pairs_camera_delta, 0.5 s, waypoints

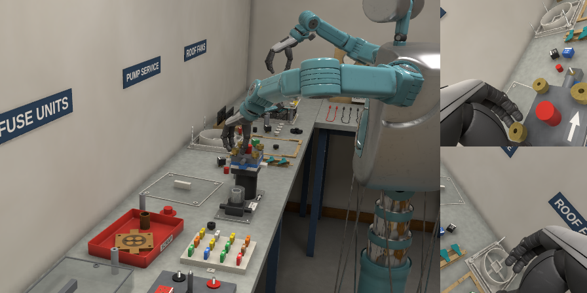R 235 -304 2048, -4 95 32, -100 -4 -2, 36, tips 14 21 124, 24 72 125, 6 73 125. L 52 7 1615, -2 95 30, 72 23 -66, 30, tips 15 -24 124, 24 -69 126, 6 -69 125. Base. Camera 699, 4 -95 -32

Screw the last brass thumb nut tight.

R: position x=+0 y=+0 z=+0 grip=-1 thumb thumb_x=+0 thumb_y=+0 thumb_z=+0 index index_x=+0 index_y=+0 index_z=+0 middle middle_x=+0 middle_y=+0 middle_z=+0 | L: position x=-2 y=-1 z=+0 rotation rx=+1.8 ry=-52.8 rz=-16.9 grip=+1 thumb thumb_x=+0 thumb_y=+0 thumb_z=+0 index index_x=+0 index_y=+0 index_z=+0 middle middle_x=+0 middle_y=+0 middle_z=+1 | base forward=+0 left=+0 turn_left=+0.0
